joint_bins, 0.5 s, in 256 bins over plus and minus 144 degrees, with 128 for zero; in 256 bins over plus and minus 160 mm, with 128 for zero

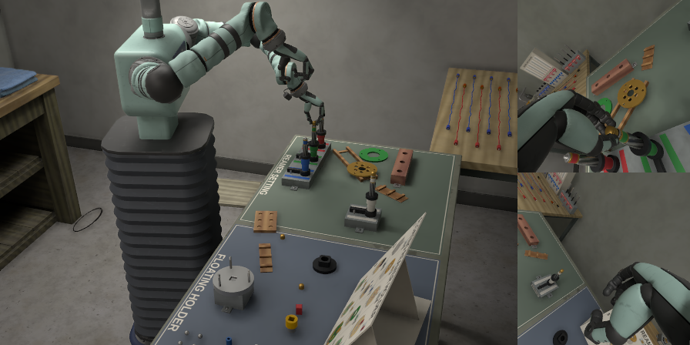R joints 83 90 -49 106 119 -100 70, 456 -332 1393, 0 0 -100, 100 0 0, 14, tips 14 21 91, 14 58 92, 5 36 62. L joints 71 45 -78 103 68 -89 112, 504 111 1080, -1 0 -100, -100 -8 1, 6, tips 13 -30 104, 21 -49 106, 5 -48 105. Torso joints 428. Base. Camera 509 -1816 1952, -9 87 -49, 100 9 -3

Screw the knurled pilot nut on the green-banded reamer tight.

128 128 128 128 128 128 128 46 128 128 128 128 128 128 128 128 128 127 134 129 119 154 161 44 0 128 128 128 128 129 128 128 129 127 128 128 128 128
